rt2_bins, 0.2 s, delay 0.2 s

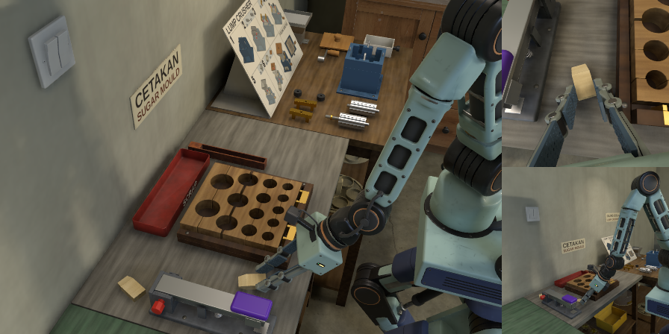R 393 243 29, 61 10 -79, 30 -95 10, 29. Base. Camera 250 875 881, 21 -73 -65, -95 -30 3

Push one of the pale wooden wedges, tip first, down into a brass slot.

0 128 124 153 125 133 126 219 128 128 128
